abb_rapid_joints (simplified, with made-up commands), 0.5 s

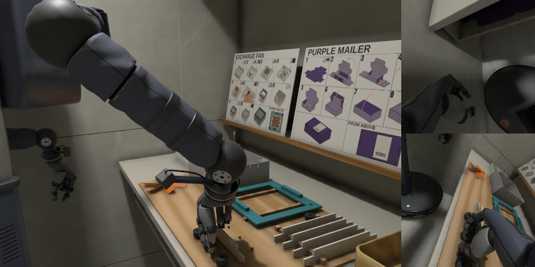R joints 95 135 -136 91 125 -52 -110, 65 -560 824, -6 -6 -100, 73 68 -9, 31, tips 15 24 124, 24 69 125, 6 70 125, -10 40 66, -22 39 60. L joints -40 13 -28 125 -18 -74 33, 155 129 737, -40 4 -91, -92 -3 40, 10, tips 15 -29 125, 15 -64 125, 6 -44 74, -10 -40 66, -22 -39 60. Torso joints 770. Base. Camera -427 -875 1189, 81 54 -22, 55 -83 -3
T_ROB_R: MoveAbsJ [95.5,135.4,-135.7,91.5,125.1,-52.0,-109.9], v10, fine, tool0;
T_ROB_R: g_MoveTo 30.5;
T_ROB_R: Set_thumb [14.8,24.1,124.0];
T_ROB_R: Set_index [23.7,69.3,124.9];
T_ROB_R: Set_middle [6.5,69.8,125.0];
T_ROB_R: Set_ring [-9.8,40.2,66.4];
T_ROB_R: Set_little [-21.5,39.0,59.8];
T_ROB_L: MoveAbsJ [-40.2,13.1,-27.8,124.7,-18.0,-73.7,32.7], v10, fine, tool0;
T_ROB_L: g_MoveTo 10.2;
T_ROB_L: Set_thumb [14.8,-28.8,124.5];
T_ROB_L: Set_index [15.3,-64.4,125.2];
T_ROB_L: Set_middle [6.4,-43.6,74.2];
T_ROB_L: Set_ring [-9.9,-39.9,66.2];
T_ROB_L: Set_little [-21.6,-39.1,59.9];
Set_torso [770.4];
Set_base [0.0,0.0,0.0];

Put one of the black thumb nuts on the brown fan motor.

T_ROB_R: g_MoveTo 16.9;
T_ROB_R: Set_thumb [14.9,30.1,124.0];
T_ROB_R: Set_index [23.7,63.2,124.9];
T_ROB_R: Set_middle [6.5,60.4,125.1];
T_ROB_R: Set_ring [-10.7,40.0,66.1];
T_ROB_R: Set_little [-20.9,39.8,59.5];
T_ROB_L: g_MoveTo 10.1;
T_ROB_L: Set_thumb [14.7,-28.9,124.5];
T_ROB_L: Set_index [14.5,-64.9,125.7];
T_ROB_L: Set_middle [6.3,-43.5,73.5];
T_ROB_L: Set_ring [-9.9,-39.9,66.3];
T_ROB_L: Set_little [-21.4,-39.1,60.0];
